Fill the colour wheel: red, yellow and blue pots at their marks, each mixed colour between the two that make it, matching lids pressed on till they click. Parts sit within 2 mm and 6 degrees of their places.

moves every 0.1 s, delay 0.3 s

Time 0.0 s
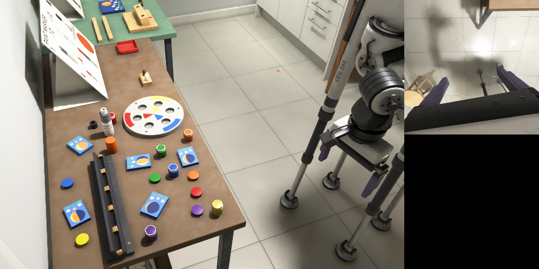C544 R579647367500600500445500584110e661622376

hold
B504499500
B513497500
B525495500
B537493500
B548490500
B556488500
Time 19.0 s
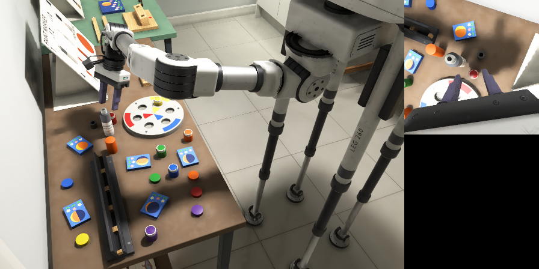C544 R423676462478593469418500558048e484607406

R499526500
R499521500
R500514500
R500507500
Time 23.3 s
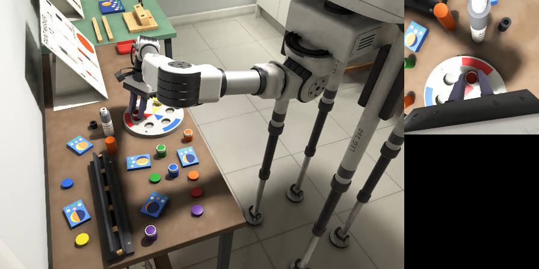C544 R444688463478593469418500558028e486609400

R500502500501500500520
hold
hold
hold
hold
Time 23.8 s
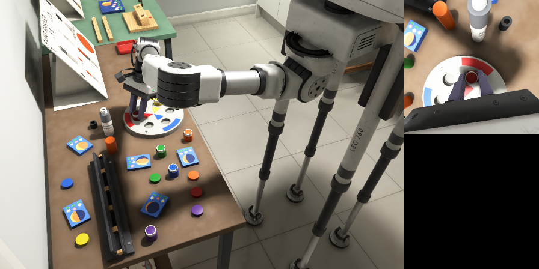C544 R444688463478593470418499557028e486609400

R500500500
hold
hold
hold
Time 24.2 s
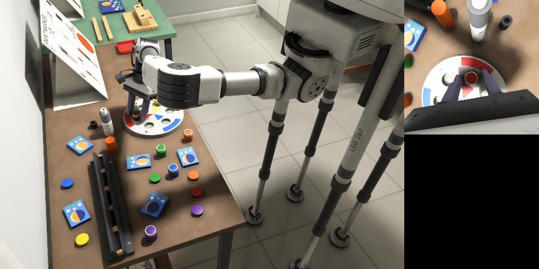C544 R444688463478593470418499558048e486609400

hold
R501487499e502497498
R502473497500500499500
R508465487502500498500
R515466476505500496500
R522477465507499495500
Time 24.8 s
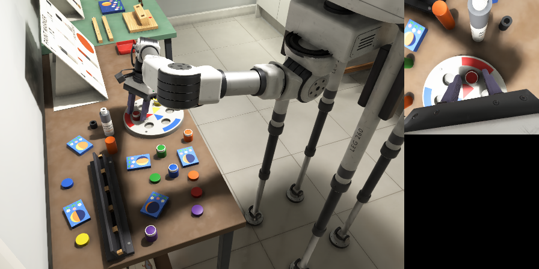C544 R444685463478593470418500558048e487607399

R526490458507499495500
R527498455507500495500
R528501455507500495500
R528501455507500494500
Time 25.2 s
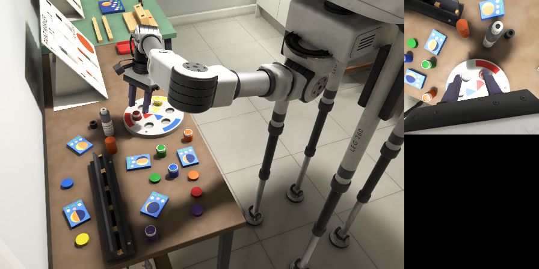C544 R451673452483596477418499557048e500602382

R528501455507500494500
R527501454506500495500
R528502454506500495500e554514469
R528504456507500494500e554517473
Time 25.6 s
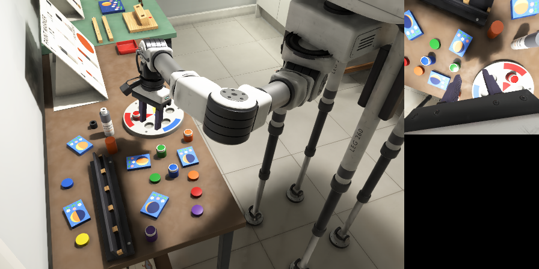C544 R463672432491599488418499557048e520605362

R525508458506500495500e551516479
R518515470504500497500
R510519483
R504513493
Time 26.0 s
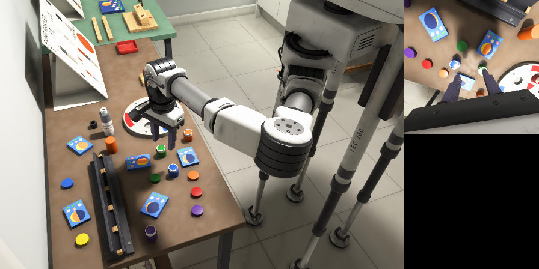C544 R476674411498600499418499557048e543611351

R501504498
hold
hold
R500508500
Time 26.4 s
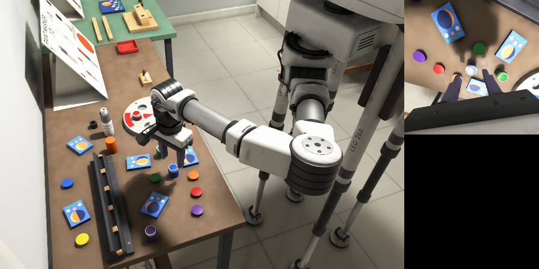C544 R479680406499600500418499557048e549615349

R499516500
R499520500
R500520500
R500516500
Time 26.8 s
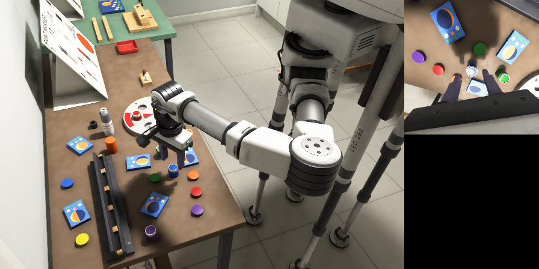C544 R479684406499600500418499557048e548616349

R500511500
hold
R500501500
R500500500500500500472
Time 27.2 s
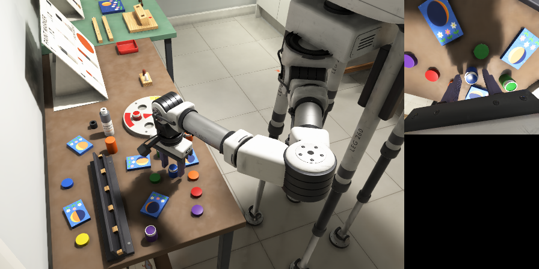C544 R479690406499600500418499557048e547620349

hold
hold
hold
hold
hold
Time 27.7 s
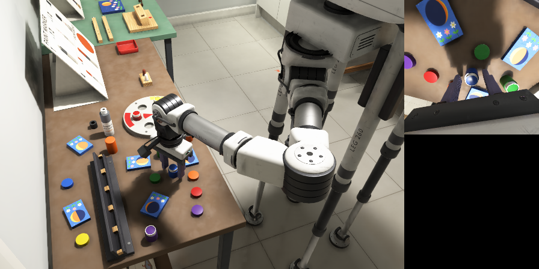C544 R479690406499600500418499557039e547620349

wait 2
R500485501
R499470503
R498460512
R496459524
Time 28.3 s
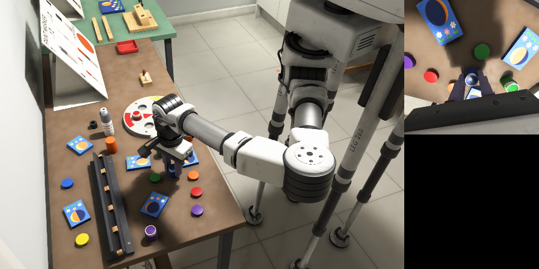C544 R479688406499600500418499557028e547619349

R493471539
R490486550
R489496555
R490499556
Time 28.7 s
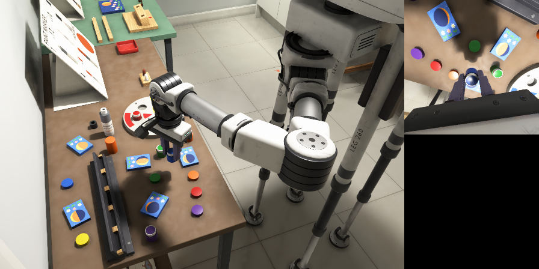C544 R477673413499600500418499557028e540610352

R490500556
R490502556
R490511553
R491520546
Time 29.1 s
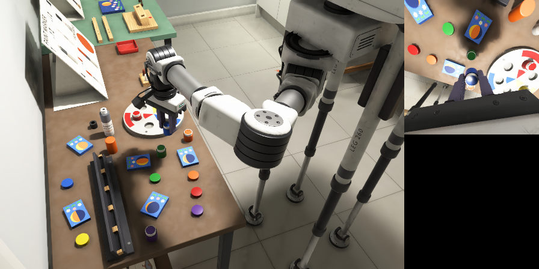C544 R473671437500600500418500557028e518607363

R494526530
R498526514
R500516504
R500505500
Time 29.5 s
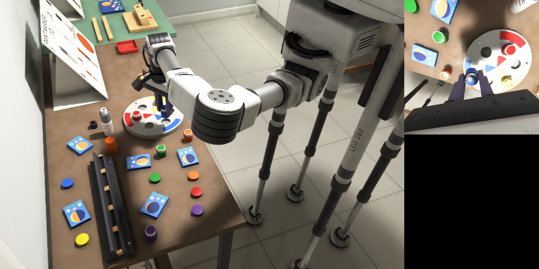C544 R469677458500600500418500557028e502609376

hold
hold
R500504500
R500508500
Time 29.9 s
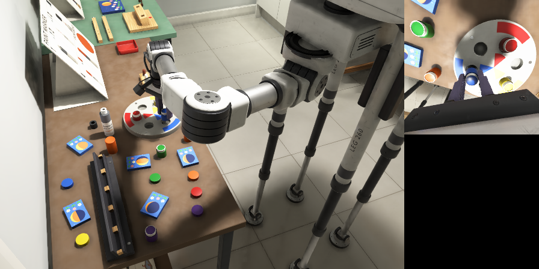C544 R469683460500600500418500557028e501611377

R499510500
R500510500
R500510500
R500509500
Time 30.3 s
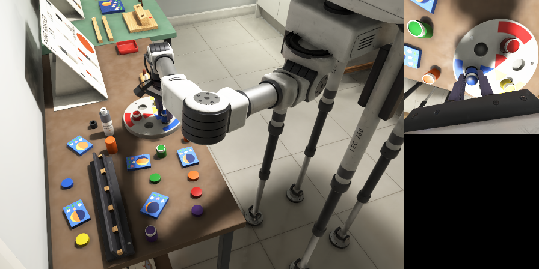C544 R469686460500600500418500557028e500612377

hold
R500502500
hold
hold
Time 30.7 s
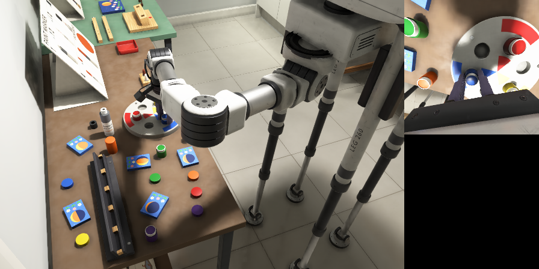C544 R469689460500600500418500557028e500614377

R500501500500500500519
hold
hold
hold
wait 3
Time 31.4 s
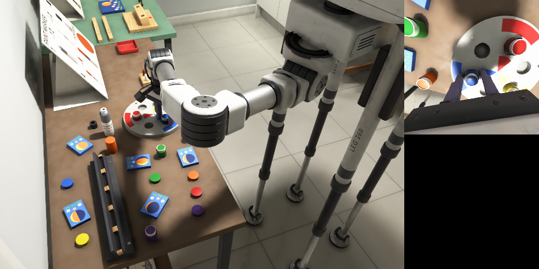C544 R469689460500600500418500557047e500614377

hold
R500489499
R502478498
R507468494
R514465488
R524473479e526490478
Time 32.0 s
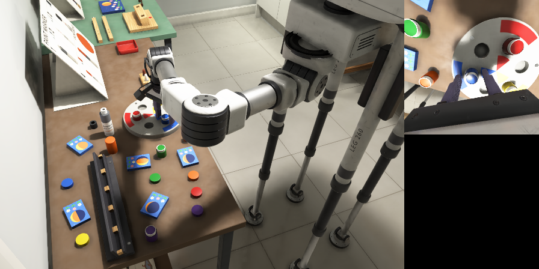C544 R469683459499600500418499557047e501612377

R531486473e532497473
R533500471e535501472
R531509472500500499500
R522515480
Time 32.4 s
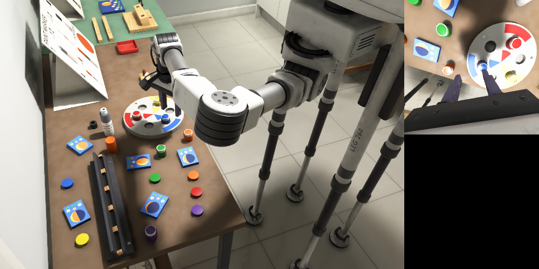C544 R478673451499600500418499557047e512607368

R512517490
R505512496
hold
R500500500
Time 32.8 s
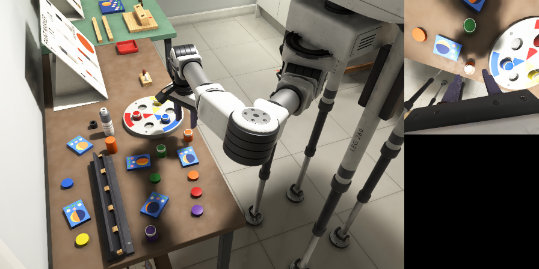C544 R488679443500600501418499557047e522609360

hold
R500501500
R500507500
R500515501
R499520501
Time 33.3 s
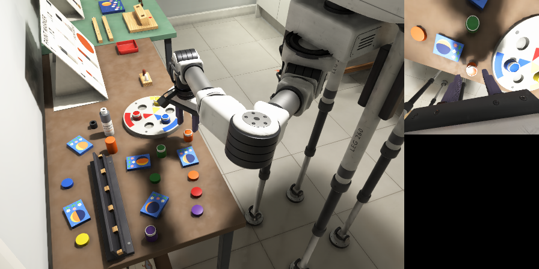C544 R488680443500600500418500557047e522610360

R500520501
R500516500
R500510500
R500505500
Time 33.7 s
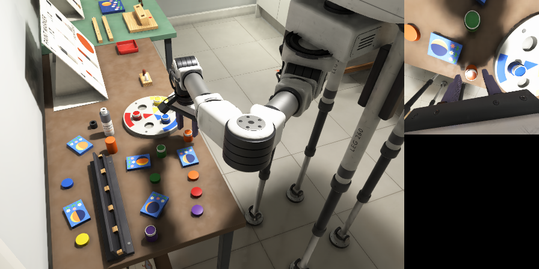C544 R488687443500600500418500557047e520613360

hold
hold
R500500500500500500473
hold
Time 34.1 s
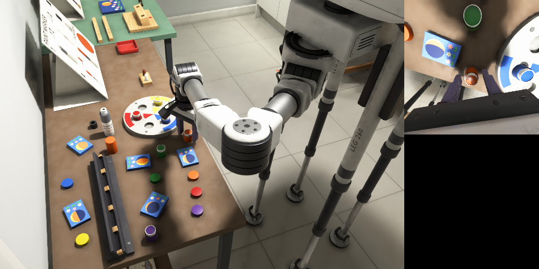C544 R488690443500600500418500557047e520615360

hold
hold
hold
hold
hold
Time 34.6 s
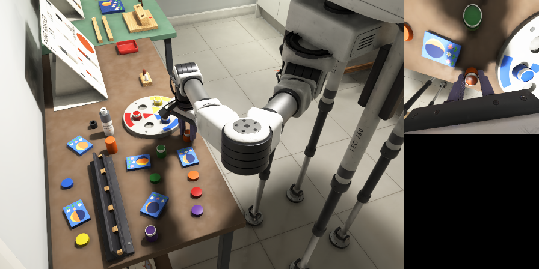C544 R488690443500600500418500557029e520615360

hold
R500486500
R498470502
R490460509
R481460516
R470471526
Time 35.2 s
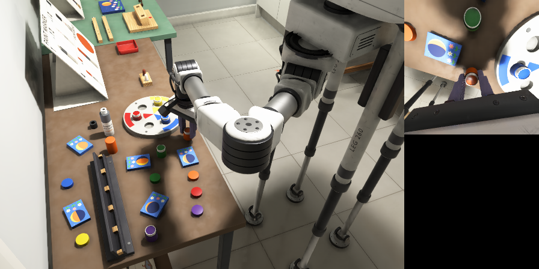C544 R488684443500600500418499557028e521612360

R461486533
R457496537
R456499537
R456500537
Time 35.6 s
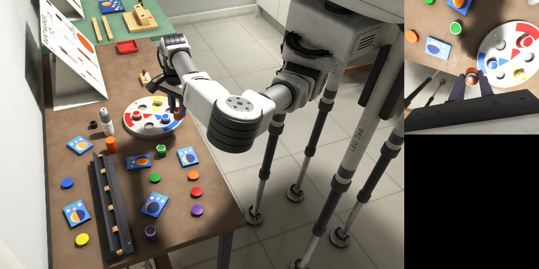C544 R476671453500600500418500557028e509606370

R457502537
R459511535
R463520530
R475527519
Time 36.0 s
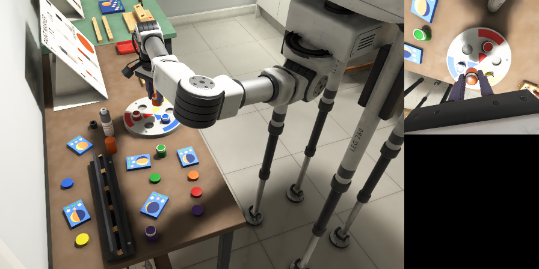C544 R457671469501600500418501557028e494607388

R488527509
R496517502
hold
R500501500
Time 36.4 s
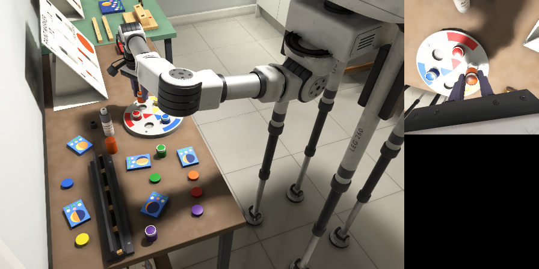C544 R446682478501600500418500557028e486613398

hold
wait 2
R501504499
R501508499
R500511499
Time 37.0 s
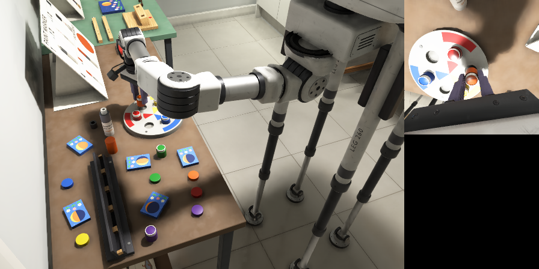C544 R446683479500600500418500557028e486614399

R500511500
R500510500
R500508500
R500505500
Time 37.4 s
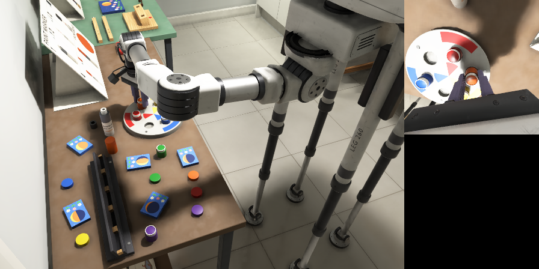C544 R446688478500600500418500557028e486616398

hold
hold
R500502500500500500519
hold
hold
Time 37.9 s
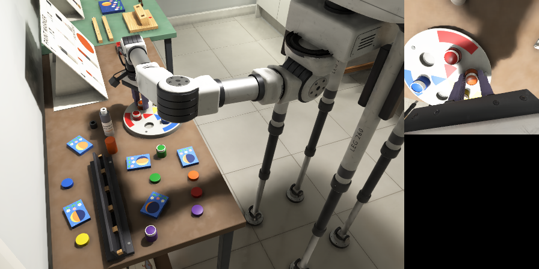C544 R446689478500600500418500557028e485617399

hold
hold
hold
hold
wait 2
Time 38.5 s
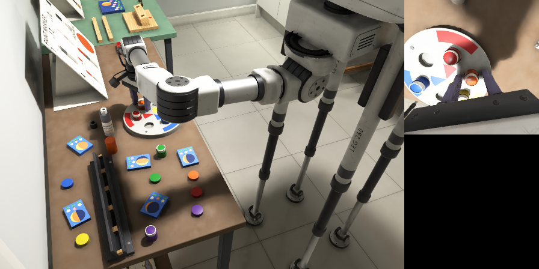C544 R446689478500600500418500557047e485617399

hold
R500486499
R501473497
R506464486
R511465474
R515475462
R519489454
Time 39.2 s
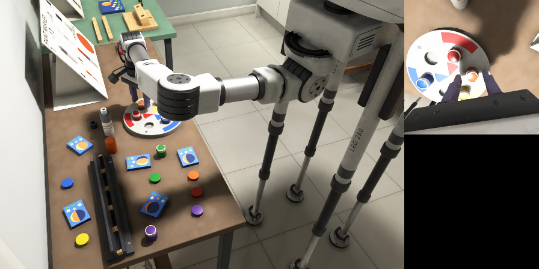C544 R447680476500600500418500557047e488612396

R521498450
R521500450
R520500450
R520501450
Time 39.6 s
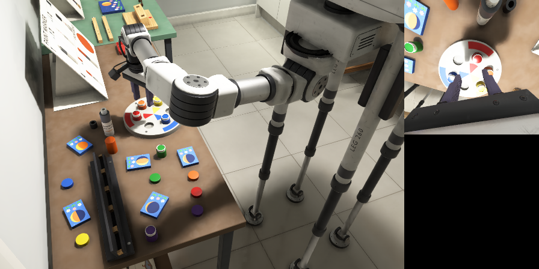C544 R454673460499600500418499557047e500608379

R520504450
R519509453
R514515467
R508518481
